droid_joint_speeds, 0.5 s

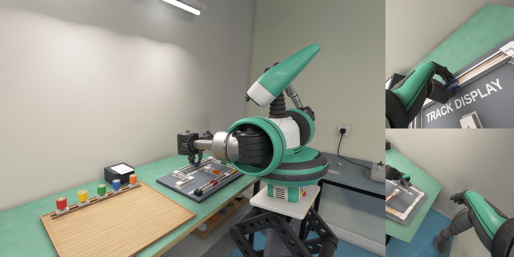R joints 131 88 -64 111 -81 112 -156, 329 -400 1266, 0 0 -100, 100 0 0, 96, tips 15 -12 123, 21 106 124, 4 106 125, -13 107 122, -28 104 102. L joints 88 3 -95 76 45 -76 84, 555 -109 858, 0 0 -100, -100 -3 0, 18, tips 15 -31 124, 24 -64 125, 7 -64 124, -10 -43 56, -22 -42 51. Torso joints 239. Base. Camera -231 833 1351, 64 -74 -21, -75 -66 3

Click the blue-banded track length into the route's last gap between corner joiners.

[0.00, 0.00, 0.00, 0.00, 0.00, 0.00, 0.00, 0.00, 0.000, 0.000, 0.000, 0.000, 0.000, 0.000, 0.000, 0.000, 0.000, 0.000, 0.000, 0.000, 0.000, 0.000, 0.000, 0.03, 0.00, -0.03, 0.00, 0.03, 0.02, 0.02, 0.73, -0.002, 0.024, 0.006, 0.002, -0.016, 0.003, 0.000, -0.017, 0.004, 0.000, 0.000, 0.000, 0.000, 0.000, 0.000, 0.000, 0.000, 0.000, 0.000]
